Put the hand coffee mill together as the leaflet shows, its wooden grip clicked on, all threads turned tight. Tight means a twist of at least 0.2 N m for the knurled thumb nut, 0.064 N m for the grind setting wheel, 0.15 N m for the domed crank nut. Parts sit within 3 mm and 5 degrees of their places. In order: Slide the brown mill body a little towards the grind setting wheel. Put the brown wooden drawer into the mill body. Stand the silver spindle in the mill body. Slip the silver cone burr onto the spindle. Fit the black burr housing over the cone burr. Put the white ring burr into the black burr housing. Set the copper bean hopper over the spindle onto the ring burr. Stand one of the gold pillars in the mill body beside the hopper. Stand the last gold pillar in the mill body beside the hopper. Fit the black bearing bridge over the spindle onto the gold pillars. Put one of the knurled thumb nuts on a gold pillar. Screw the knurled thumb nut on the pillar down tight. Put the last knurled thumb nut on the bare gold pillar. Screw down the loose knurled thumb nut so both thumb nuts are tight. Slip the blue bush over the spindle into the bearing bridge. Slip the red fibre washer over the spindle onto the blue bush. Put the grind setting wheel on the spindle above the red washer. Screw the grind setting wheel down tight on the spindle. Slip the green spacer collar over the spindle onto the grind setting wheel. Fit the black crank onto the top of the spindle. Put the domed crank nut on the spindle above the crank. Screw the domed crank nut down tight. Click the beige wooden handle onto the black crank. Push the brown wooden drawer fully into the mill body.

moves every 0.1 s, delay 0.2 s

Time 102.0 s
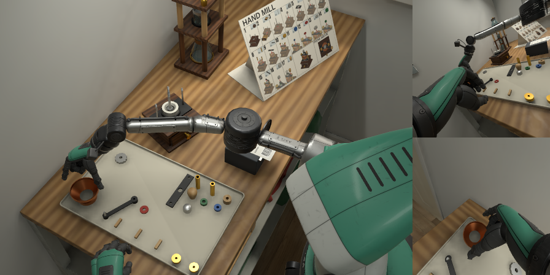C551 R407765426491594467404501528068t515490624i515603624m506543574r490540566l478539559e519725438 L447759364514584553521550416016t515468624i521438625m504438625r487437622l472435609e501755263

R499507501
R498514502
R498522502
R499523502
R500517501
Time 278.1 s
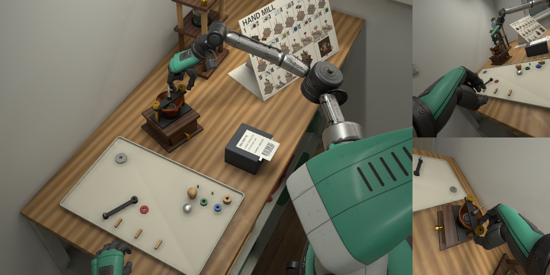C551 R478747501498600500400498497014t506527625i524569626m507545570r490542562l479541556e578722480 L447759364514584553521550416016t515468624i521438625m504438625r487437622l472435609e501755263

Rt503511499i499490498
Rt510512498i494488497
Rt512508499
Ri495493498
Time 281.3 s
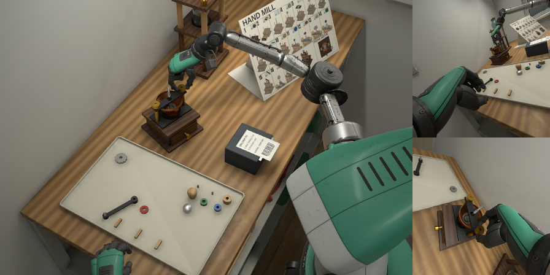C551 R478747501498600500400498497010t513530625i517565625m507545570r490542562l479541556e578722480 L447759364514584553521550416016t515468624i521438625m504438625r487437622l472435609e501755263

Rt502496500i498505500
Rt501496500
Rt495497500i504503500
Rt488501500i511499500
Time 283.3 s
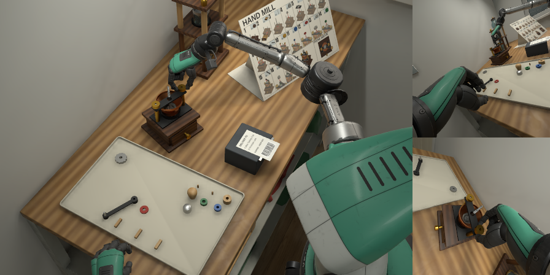C551 R478747501498600500400498497010t515530625i516565625m507545570r490542562l479541556e578722480 L447759364514584553521550416016t515468624i521438625m504438625r487437622l472435609e501755263

Rt502496500i499505500
Rt498497500i502504500
Rt490499500i508501500
Rt485504500i514496500
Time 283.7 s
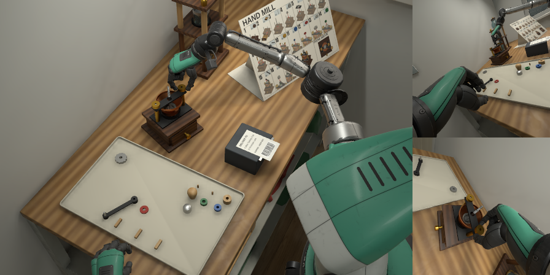C551 R478747501498600500400498497016t516527624i515570625m507545570r490542562l479541556e578722480 L447759364514584553521550416016t515468624i521438625m504438625r487437622l472435609e501755263

Rt484507500i514493500
Rt491509499i508492499
Rt501510499i500490498
Rt509512498i495488497
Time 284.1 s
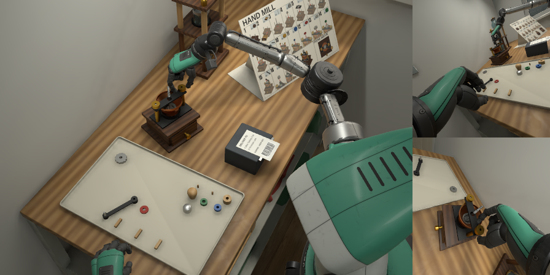C551 R478747501498600500400498497010t500531625i530565625m507545570r490542562l479541556e578722480 L447759364514584553521550416016t515468624i521438625m504438625r487437622l472435609e501755263

Rt510512498i493488497
Rt511507499i495493498
Ri495493498
R500500500t512508499i495493497
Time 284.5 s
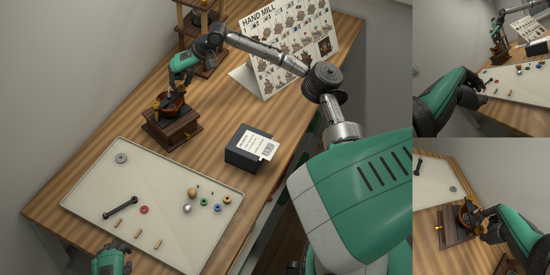C551 R478747501498600500400498497001t501536624i527559625m507545570r490542562l479541556e578722480 L447759364514584553521550416016t515468624i521438625m504438625r487437622l472435609e501755263

Rt512509498i494493497
Rt513510497i494492497
Rt513511496i494491496
Rt512512496i495490497
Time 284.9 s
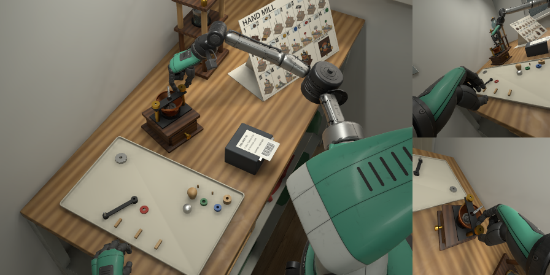C551 R478747501498600500400498497006t506533625i523563625m507545570r490542562l479541556e578722480 L447759364514584553521550416016t515468624i521438625m504438625r487437622l472435609e501755263

Rt510513496
Rt508514496
Rt503498500i498502500
Rt502495500i498505500
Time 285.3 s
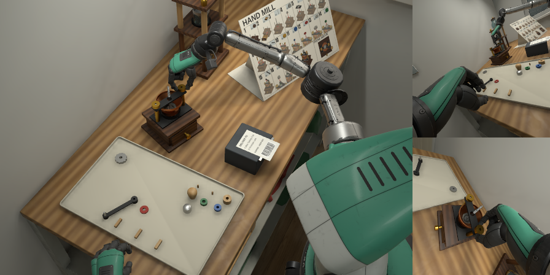C551 R478747501498600500400498497009t515531625i516566626m507545570r490542562l479541556e578722480 L447759364514584553521550416016t515468624i521438625m504438625r487437622l472435609e501755263

Rt501495499
Rt494498499i505503499
Rt487502500i512498500
Rt484506500i515494500
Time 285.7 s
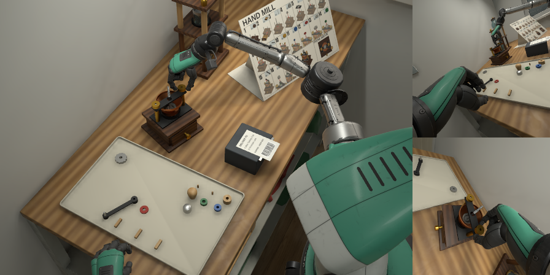C551 R478747501498600500400498497016t516526624i515570626m507545570r490542562l479541556e578722480 L447759364514584553521550416016t515468624i521438625m504438625r487437622l472435609e501755263

Rt488508500i511492500
Rt497510500i503491499
Rt505512499i496489498
Rt510513499i493488497
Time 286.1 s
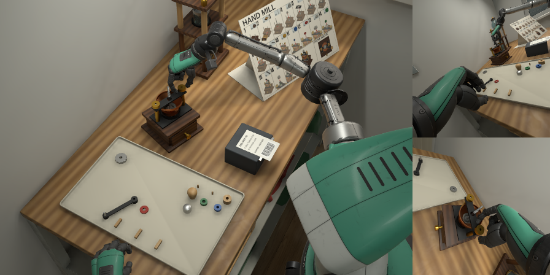C551 R478747501498600500400498497007t499532624i531564625m507545570r490542562l479541556e578722480 L447759364514584553521550416016t515468624i521438625m504438625r487437622l472435609e501755263

Rt511508499i495492497
Rt511507499
Rt512508498i496493497
Rt512508498i494492497
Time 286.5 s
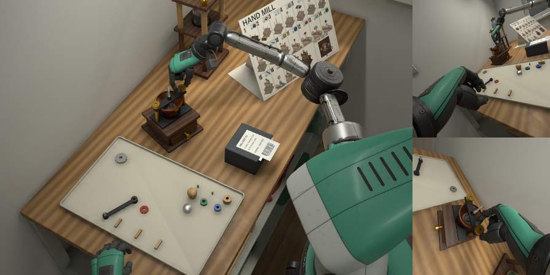C551 R478747501498600500400498497002t502536625i527560625m507545570r490542562l479541556e578722480 L447759364514584553521550416016t515468624i521438625m504438625r487437622l472435609e501755263

Rt512509497i493492497
Rt512510496i493491496
Rt512512496i494490496
Rt511513496
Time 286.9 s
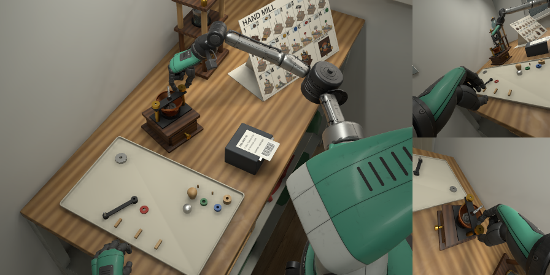C551 R478747501498600500400498497008t508531625i521564625m507545570r490542562l479541556e578722480 L447759364514584553521550416016t515468624i521438625m504438625r487437622l472435609e501755263

hold
Rt503500499i498502500
Rt502496499i498504500
Rt502496499i499505500
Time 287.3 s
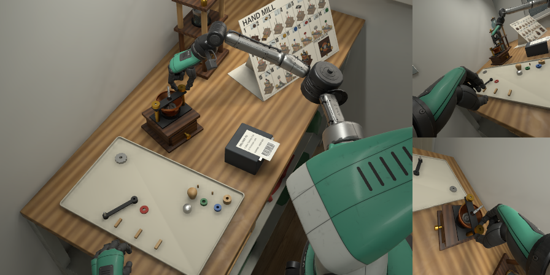C551 R478747501498600500400498497010t515530625i516565625m507545570r490542562l479541556e578722480 L447759364514584553521550416016t515468624i521438625m504438625r487437622l472435609e501755263

Rt497497500i503503500
Rt490500500i510500500
Rt484505500i514496500
Rt485508500i513493500
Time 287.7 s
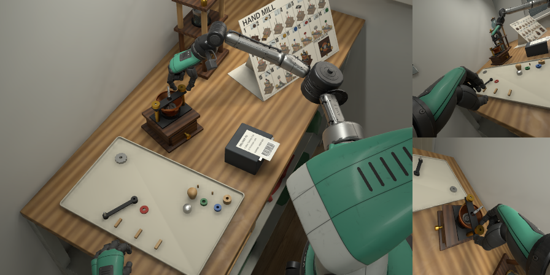C551 R478747501498600500400498497016t514526624i517570625m507545570r490542562l479541556e578722480 L447759364514584553521550416016t515468624i521438625m504438625r487437622l472435609e501755263

Rt493509500i506492500
Rt503511500i499490499
Rt509512499i494488497
Rt512509499i494491497
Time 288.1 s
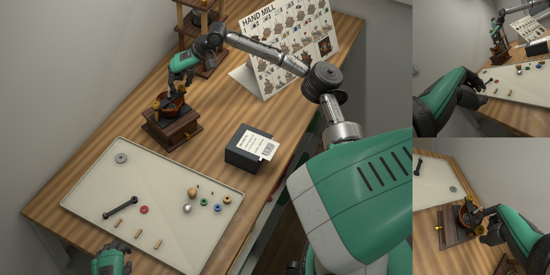C551 R478747501498600500400498497002t500535624i530561625m507545570r490542562l479541556e578722480 L447759364514584553521550416016t515468624i521438625m504438625r487437622l472435609e501755263

hold
Rt511507499i495492497
Rt511508498i495492497
Rt512509497i494492496
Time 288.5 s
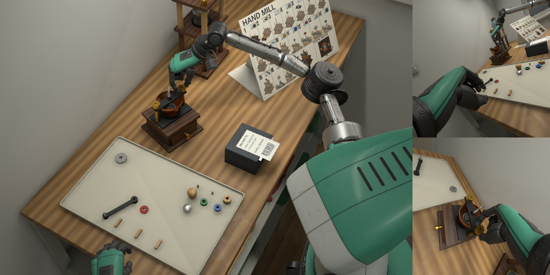C551 R478747501498600500400498497003t503535624i527560625m507545570r490542562l479541556e578722480 L447759364514584553521550416016t515468624i521438625m504438625r487437622l472435609e501755263

Rt512510496i493492496
Rt512511496
Rt511512496i495489497
Rt510513496
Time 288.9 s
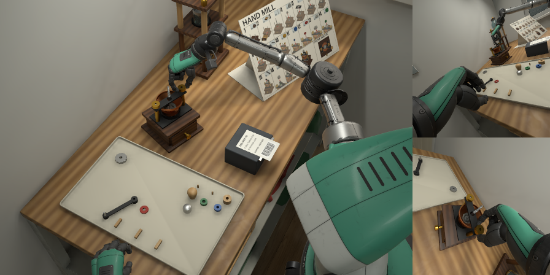C551 R478747501498600500400498497009t510531624i520564625m507545570r490542562l479541556e578722480 L447759364514584553521550416016t515468624i521438625m504438625r487437622l472435609e501755263

Rt505500500i497501500
Rt503498500i498503500
Rt502496500i499505500
Rt499497500i500504500
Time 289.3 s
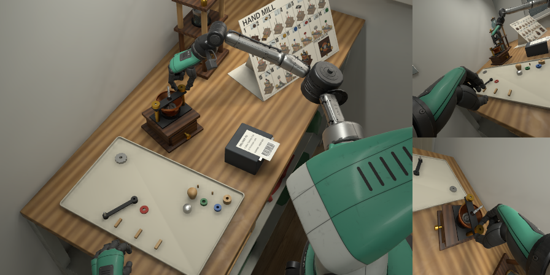C551 R478747501498600500400498497011t515529625i515566625m507545570r490542562l479541556e578722480 L447759364514584553521550416016t515468624i521438625m504438625r487437622l472435609e501755263

Rt493498500i507502500
Rt486503500i513497500
Rt484507500i515493500
Rt489508499i509492499
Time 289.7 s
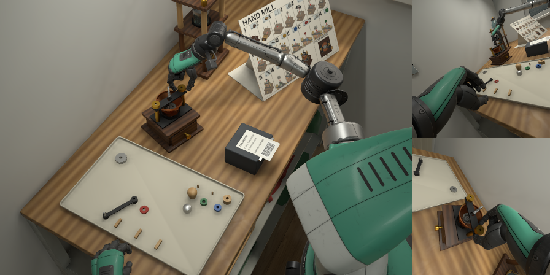C551 R478747501498600500400498497016t512526625i519570626m507545570r490542562l479541556e578722480 L447759364514584553521550416016t515468624i521438625m504438625r487437622l472435609e501755263

Rt499510499i502491499
Rt507512499i495489498
Rt510513499i493488497
Rt511508499i495492497
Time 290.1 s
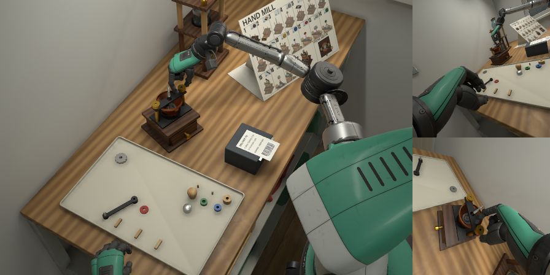C551 R478747501498600500400498497001t500536624i529559625m507545570r490542562l479541556e578722480 L447759364514584553521550416016t515468624i521438625m504438625r487437622l472435609e501755263

Rt511507499
Rt512507498i495493497
Rt512508498i494493497
Rt512509497i493492497
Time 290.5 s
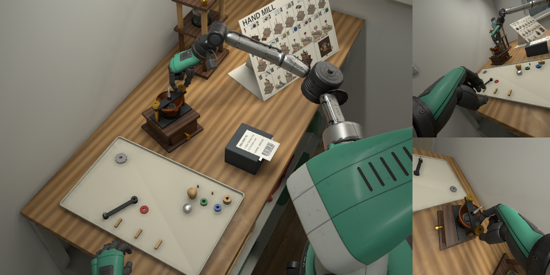C551 R478747501498600500400498497003t503535625i527560625m507545570r490542562l479541556e578722480 L447759364514584553521550416016t515468624i521438625m504438625r487437622l472435609e501755263

Rt512511496i493491496
Rt512512496
Ri496489497
Rt509514496
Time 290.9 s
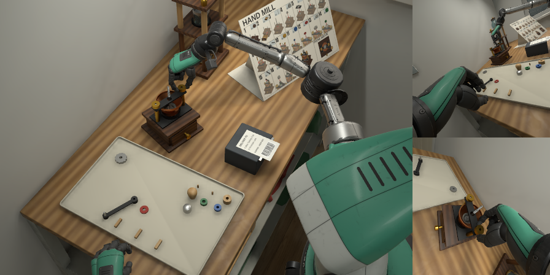C551 R478747501498600500400498497009t510531625i519564625m507545570r490542562l479541556e578722480 L447759364514584553521550416016t515468624i521438625m504438625r487437622l472435609e501755263

Rt503499499i498502500
Rt502496500i499505500
Rt501495500
Rt495497500i504503500
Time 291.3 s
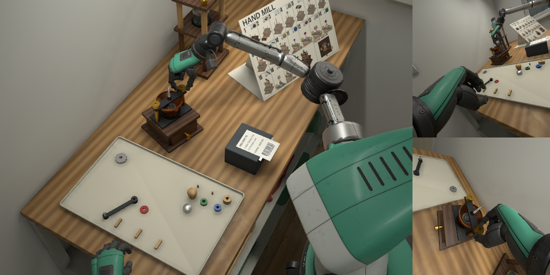C551 R478747501498600500400498497011t516529624i515567625m507545570r490542562l479541556e578722480 L447759364514584553521550416016t515468624i521438625m504438625r487437622l472435609e501755263

Rt488501500i511499500
Rt484506500i515495500
Rt486508500i513493500
Rt495509499i505492499
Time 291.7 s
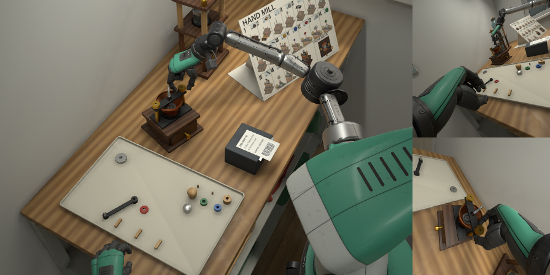C551 R478747501498600500400498497015t508527625i522570626m507545570r490542562l479541556e578722480 L447759364514584553521550416016t515468624i521438625m504438625r487437622l472435609e501755263

Rt504511499i497489498
Rt510513498i493487496
Rt512508499i495491497
Ri495493497
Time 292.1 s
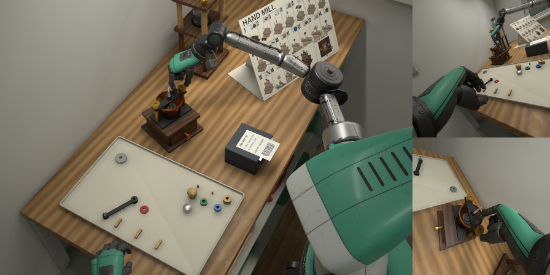C551 R478747501498600500400498497001t500536624i529559625m507545570r490542562l479541556e578722480 L447759364514584553521550416016t515468624i521438625m504438625r487437622l472435609e501755263

Rt511507499
R500500499t511508498i494492497
Rt512509497i494492497
Rt513510497i494492497
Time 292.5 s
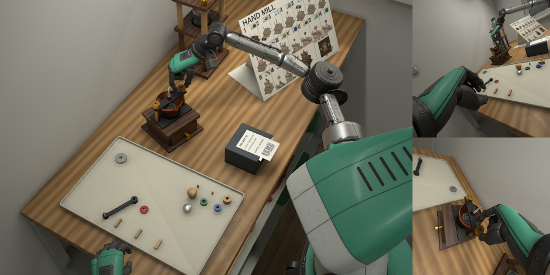C551 R478747501498600500400498497004t504534625i526561625m507545570r490542562l479541556e578722480 L447759364514584553521550416016t515468624i521438625m504438625r487437622l472435609e501755263

Rt513511496i494491496
Rt512512496i495490497
hold
Rt504500499i497501500
